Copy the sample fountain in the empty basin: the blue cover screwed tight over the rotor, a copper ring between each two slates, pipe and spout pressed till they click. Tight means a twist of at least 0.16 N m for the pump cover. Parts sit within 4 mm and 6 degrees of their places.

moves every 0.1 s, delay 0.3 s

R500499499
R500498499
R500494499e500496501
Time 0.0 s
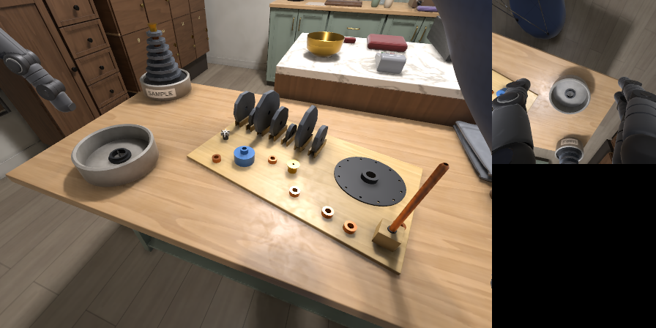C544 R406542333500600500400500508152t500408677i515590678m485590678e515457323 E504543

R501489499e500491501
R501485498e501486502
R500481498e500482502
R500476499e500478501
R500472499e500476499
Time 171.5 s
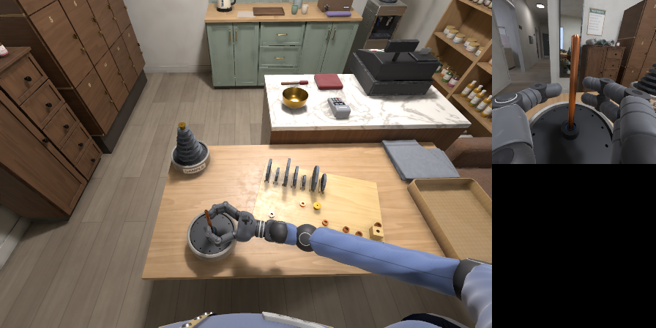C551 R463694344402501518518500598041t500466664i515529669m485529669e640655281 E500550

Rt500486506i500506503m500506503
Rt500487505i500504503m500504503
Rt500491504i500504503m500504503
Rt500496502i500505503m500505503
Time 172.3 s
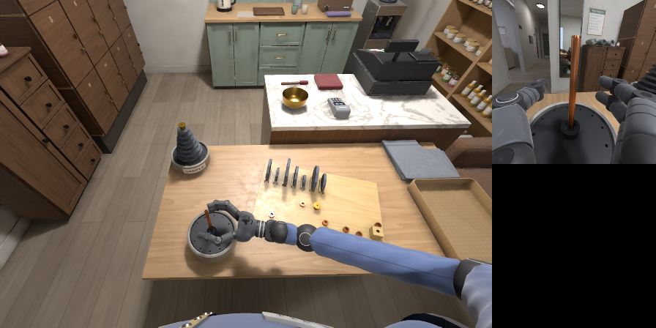C551 R463694344402501518518500598091t500441680i515554677m485554677e640655281 E500550

R520492504510500495500t500480499i500524500m500524500e520480503
R522490511518501490500t500481499m500518500e522474510
R523490517525501485500t500488499i500513499m500513499
R525493519529500482500
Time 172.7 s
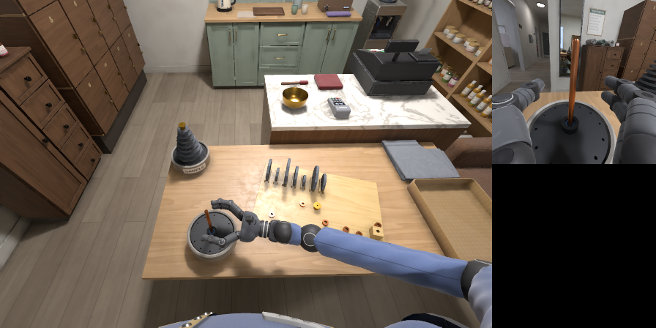C551 R468693345402502518518494598124t500426677i515572679m485572679e645651281 E500550

R526494521531499480500t500497500
R526494521531497480500
R526493521530495479500e519466516
R525493521529494479500e517466516
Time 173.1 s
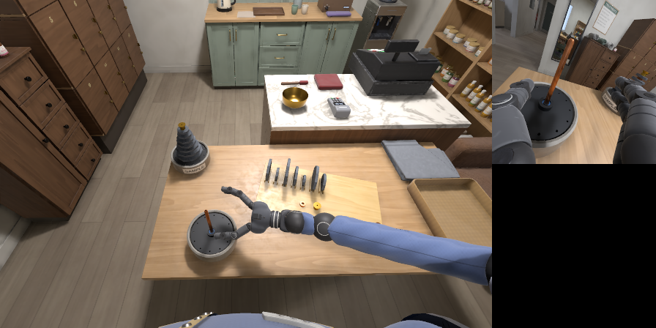C551 R479690353404518523512452587148t500414677i515585678m485585678e654639285 E500550

R525494522529493479500e515467515
R525494521528491478500
R526494521527490477500
R526493521526489478500
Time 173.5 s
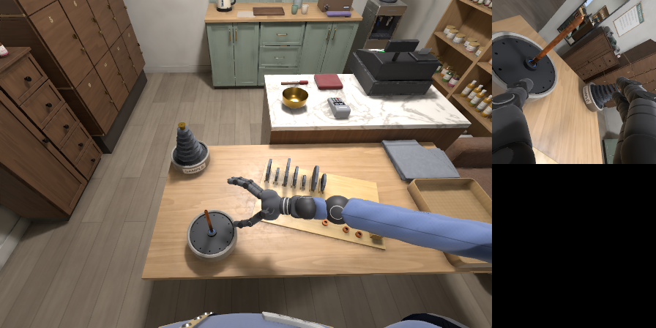C551 R490688362411535527486420558149t500413677i515585678m485585678e660626292 E500550

R525494521526487478500
R525494521525486477500
R525494522524485476500
R525493522522484476500e503471518
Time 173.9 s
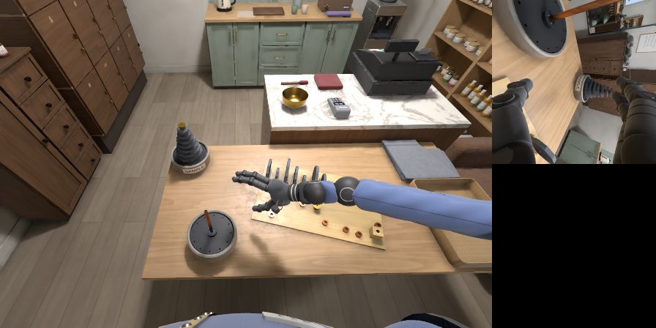C551 R502687371420551531452414519149t500413677i515585678m485585678e665614297 E500550

R525493522521482476500e502471519
R525494522520481476500e500473519
R525494521519480476500
R524494521518480476500
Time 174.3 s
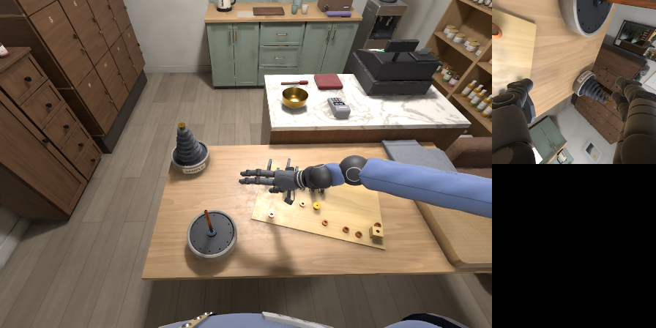C551 R514685381432566533427436477149t500413677i515585678m485585678e666603303 E500550

R524494522517478475500
R524495521515477475500
R524494521513477475500
R524494521512476475500e490476524
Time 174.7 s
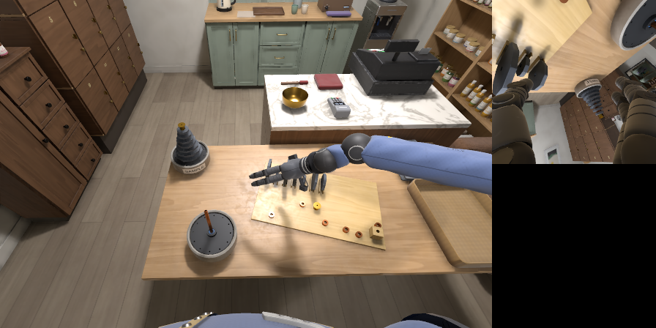C551 R525684390447578534424475440149t500413677i515585678m485585678e665593311 E500550

R524494521511475475500e488475525
R524495522509475475500
R523497520507476476500
R520502518505478479500
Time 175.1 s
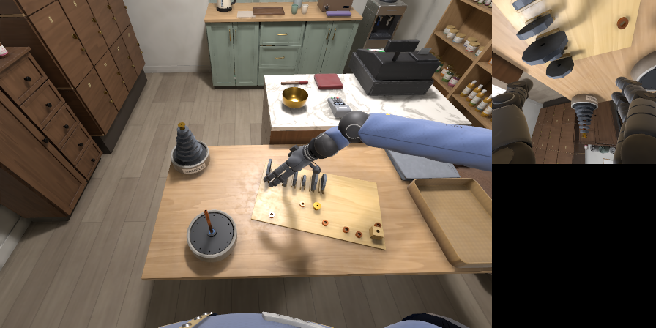C551 R537682399464587534448512415149t500413677i515585678m485585678e662583320 E500550

R513513513503484485500
R507524508502492491500
R502524504
R500516502500500499500
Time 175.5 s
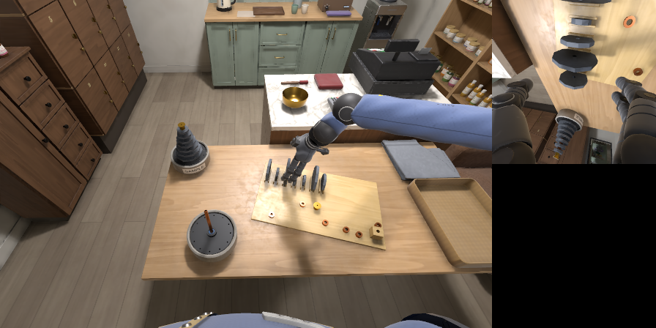C551 R546684407479592533483529406149t500413677i515585678m485585678e657578327 E500550

R500507500
hold
hold
hold
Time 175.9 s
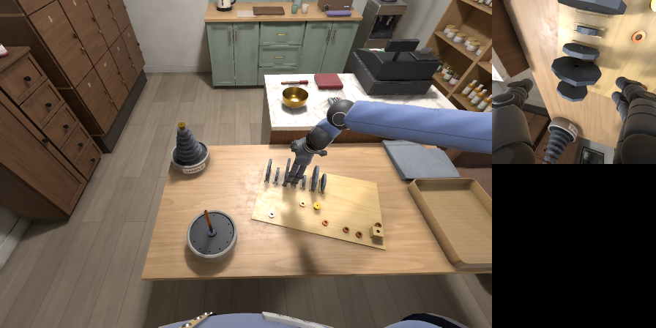C551 R547692409481593532486530406149t500413677i515585678m485585678e654581329 E500550

R499505500
R500512501e499504500
R501520503
R501523505
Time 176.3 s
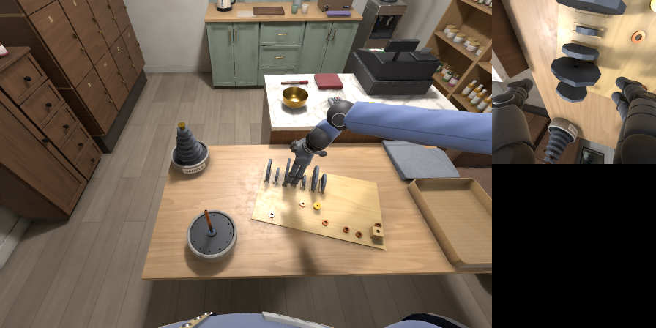C551 R547692409481593533486530406149t500413677i515585678m485585678e654582329 E500550

R501526506
R501525506
R501523505
R502520505
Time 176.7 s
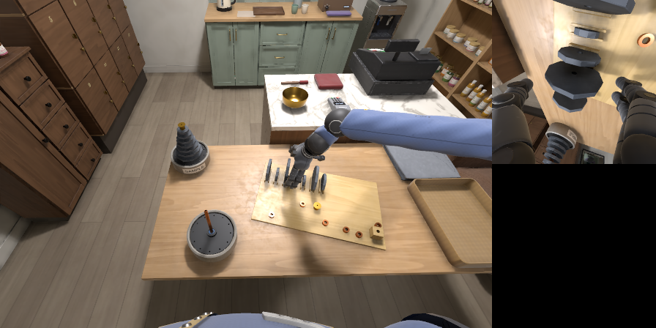C551 R548703411481593532486530406149t500413677i515585678m485585678e652586329 E500550

R501515503
R500509502501500499500
R499503501
hold
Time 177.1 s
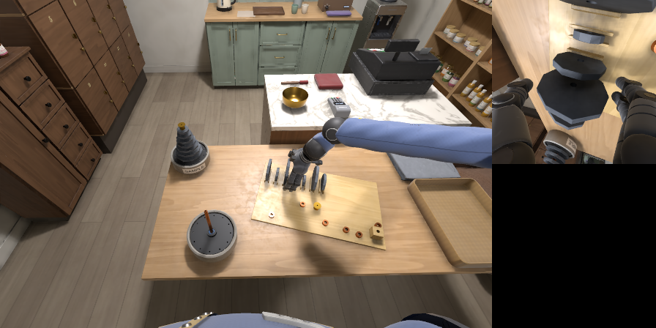C551 R549712413481593532486530406149t500413677i515585678m485585678e650591330 E500550

R499499499
hold
Rt500501499m500495500
Rt500508502m500484504
Rt500509502m500481504
Rt500510502m500481503
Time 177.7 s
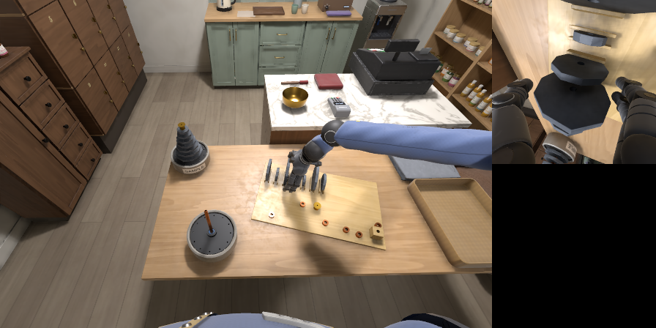C551 R549713414482593533486531406149t500413677i515585678m485585678e650592330 E500550

Rt500507501m500481502
Rt500506501m500481502
Rt500508501m500481502
Rt500511502
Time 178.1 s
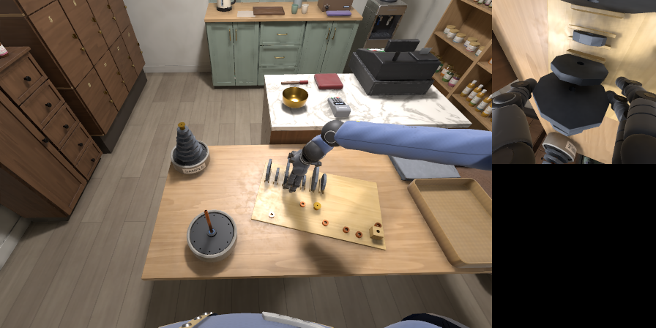C551 R549713414482593533486531406134t500421678i515585678m485570681e650592330 E500550

Rt500514502
Rt500518503
Rt500522504
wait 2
R499491498
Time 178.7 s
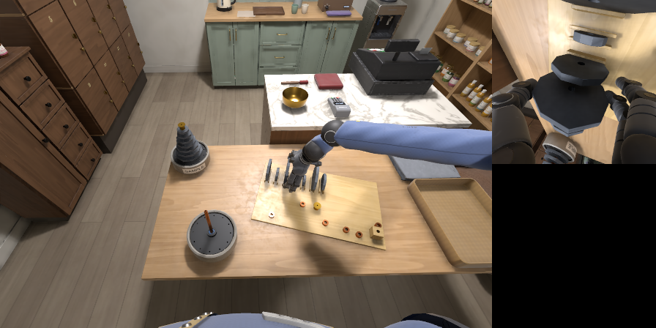C551 R549713414482593533486531406132t500424679i515585678m485571681e650592330 E500550

R499481498e503490501
R497466498500501501500e506483500
R495454496499504503500e509482497
R489448490497511508500e512484493
R482449483496517513500e514488489
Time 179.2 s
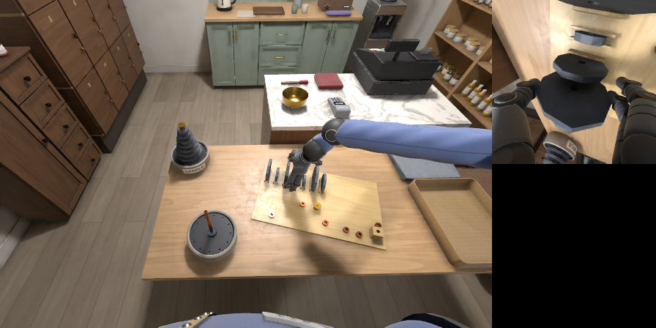C551 R549706413482592533485531406130t500427680i515585678m485575680e651588329 E500550

R476461478494522518500e513497486
R473473476493526520500e513505484
R471481475491527522500
R471483474490526522500
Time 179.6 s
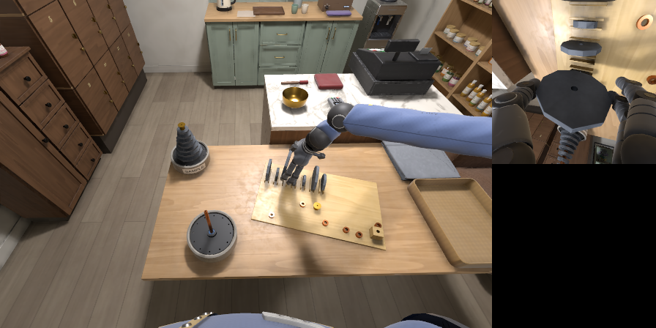C551 R544689409475591534465524409130t500427680i515585678m485575680e657583326 E500550

R471483474489525522500
R471483474488525522500
R472484475487524522500
R471484474486523522500
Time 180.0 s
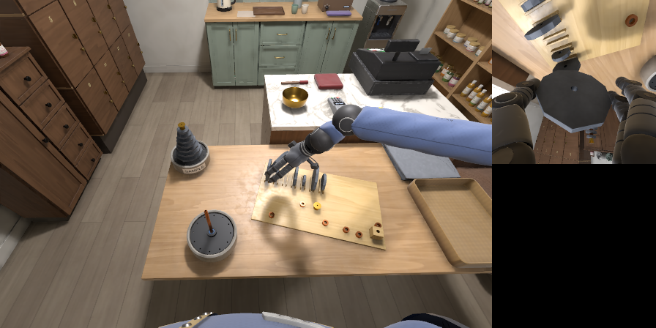C551 R532681399462586535429497430130t500427680i515585678m485575680e660588319 E500550

R471483474485522522500e507511485
R471483474484522522500e507511485
R472484474483521522500e506513484
R471484474482521522500e505515484
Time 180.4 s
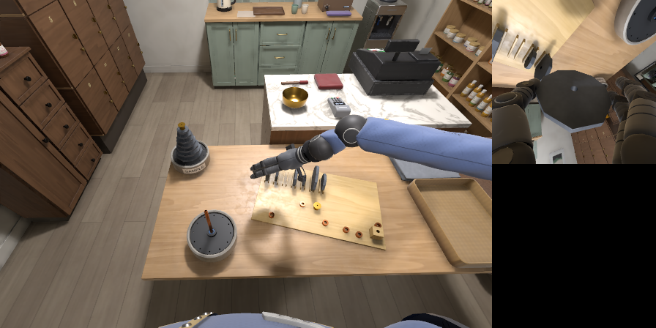C551 R519675389448578535416461463130t500427680i515585678m485575680e663594314 E500550

R472484474481520522500e503515485
R472485474480519522500e503516485
R471484474479517522500e502517486
R471484475478516522500e501517487
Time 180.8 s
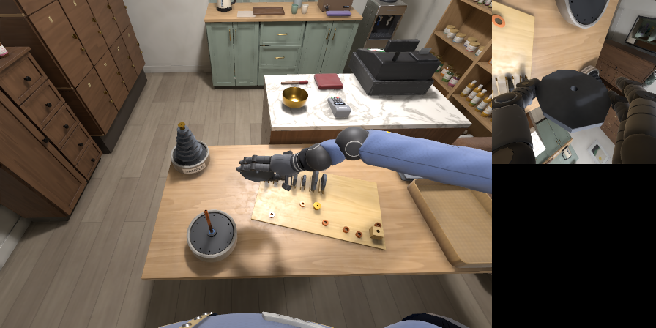C551 R507669378436569535427431503130t500427680i515585678m485575680e663600309 E500550

R471484474478516521500e499518487
R472485474477515521500e497519487
R471484474476514521500e497520488
R471485474475513521500e496521489
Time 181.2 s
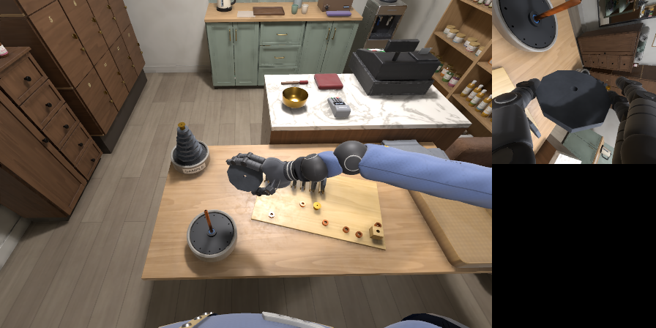C551 R495662368425558533457421543130t500427680i515585678m485575680e662607306 E500550

R471484474475512520500e494521490
R471485475475511520500e493522489
R471486474473510520500
R472490474473508519500
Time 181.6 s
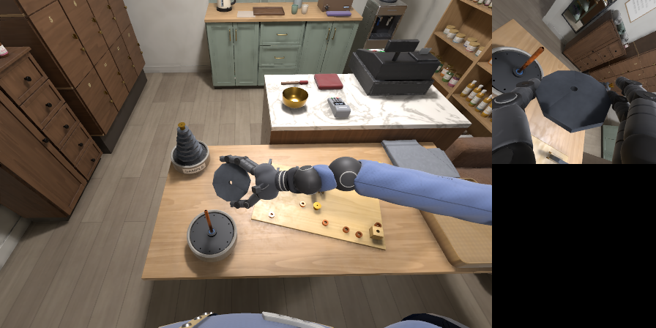C551 R481655357416544530496438579130t500427680i515585678m485574680e660617303 E500550

R474503476475507517500
R477517480480506515500
R485526487487504510500
R493528493494501505500e496515486
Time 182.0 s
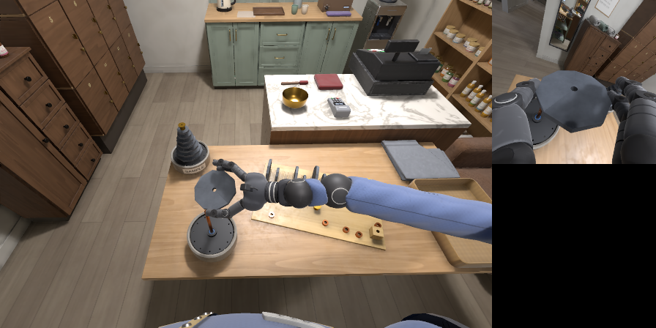C551 R471652348410533528518471594130t500427680i515585678m485575680e654629299 E500550

R498524497498500502500e500506492
R499516498
R499507498
hold
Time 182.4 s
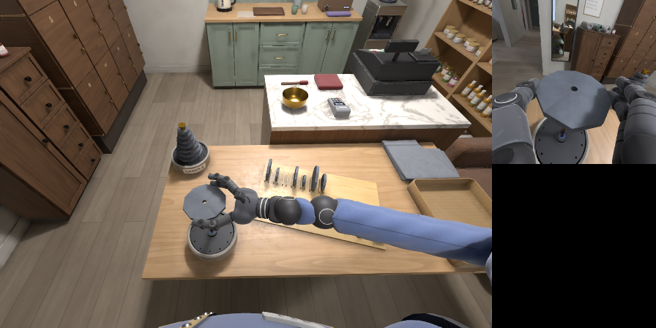C551 R466662344407526526525490596130t500427680i515585678m485575680e651637293 E500550

hold
hold
R498499499
R497501499
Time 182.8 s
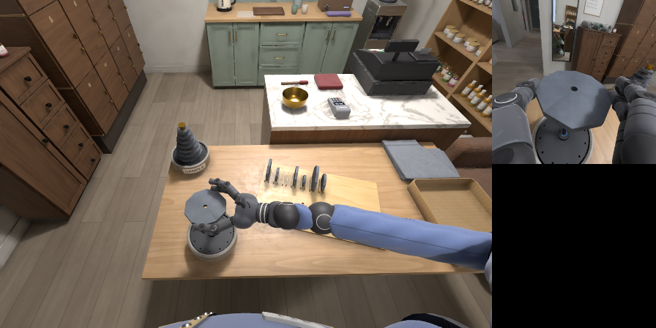C551 R466666343407525527525491596130t500427680i515585678m485575680e651638292 E500550

R497503499
R497503498
R497503498
R498504498
R499504498
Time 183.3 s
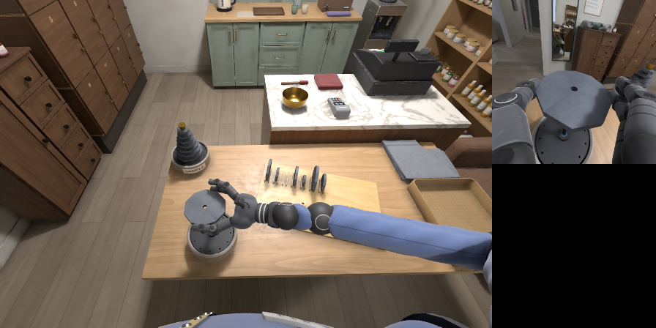C551 R465667343407526527525491596130t500427680i515585678m485575680e650639292 E500550

R499504498
R499504499
R499504499
R499498499
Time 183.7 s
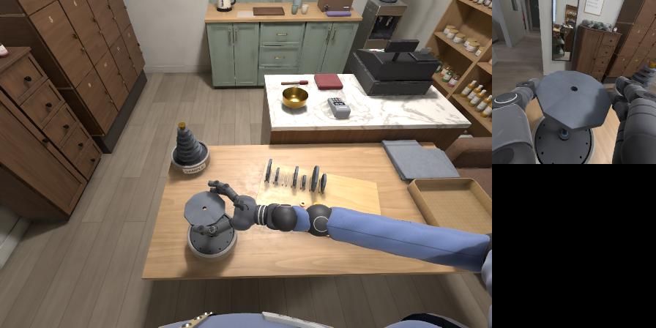C551 R464670343407525527525491596130t500427680i515585678m485575680e649640291 E500550

R498496499
hold
hold
hold
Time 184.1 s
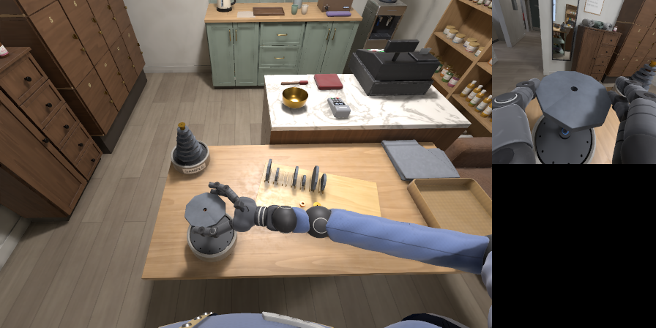C551 R465670343407526527525491596130t500427680i515585678m485575680e649640291 E500550

hold
R499495499
R499491499
R499490499
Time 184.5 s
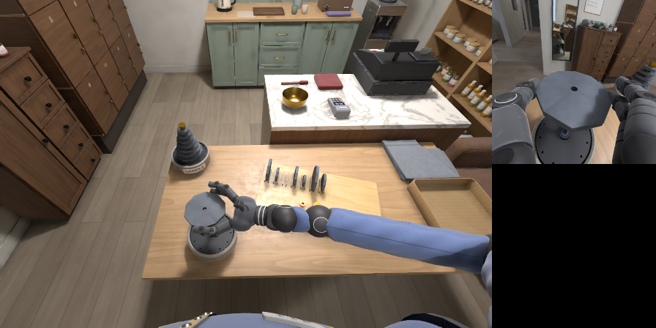C551 R464670343407526527525491596130t500427680i515585678m485575680e649640291 E500550

R499491499
R499494499
hold
hold
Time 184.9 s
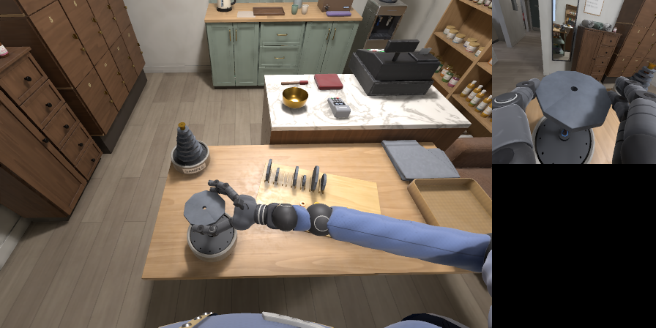C551 R465667343407526527525491596130t500427680i515585678m485575680e650639292 E500550

R499500499
R499502499
R499503499
R499504498
R499504498
